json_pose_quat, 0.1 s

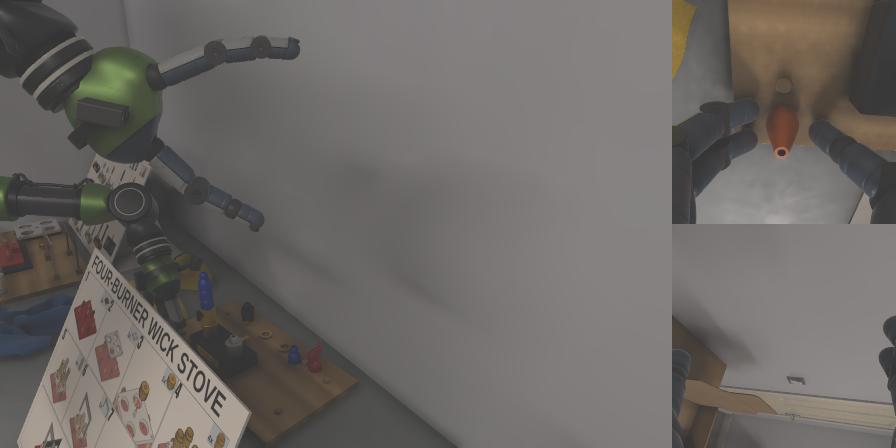R 651 -272 471, 97 -8 -24, 24 -2 97, 126, tips 0 -75 146, 12 74 147, -12 74 147. L 477 136 31, 0 0 -100, 52 -85 0, 34, tips 0 26 145, 12 -25 147, -12 -25 146. Base. Camera 632 -699 562, 17 91 -37, 98 -19 0
{"right": {"position": [0.651, -0.272, 0.471], "rotation": [0.456, 0.579, 0.533, 0.416], "gripper": 0.126, "thumb": [0.000, -0.075, 0.146], "index": [0.012, 0.074, 0.147], "middle": [-0.012, 0.074, 0.147]}, "left": {"position": [0.477, 0.136, 0.031], "rotation": [0.003, -0.962, -0.273, 0.000], "gripper": 0.034, "thumb": [0.000, 0.026, 0.145], "index": [0.012, -0.025, 0.147], "middle": [-0.012, -0.025, 0.146]}, "base": [0.000, 0.000, 0.000]}

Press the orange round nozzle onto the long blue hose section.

{"right": {"position": [0.651, -0.271, 0.471]}, "left": {"position": [0.477, 0.136, 0.030], "rotation": [0.002, -0.962, -0.273, 0.000]}}
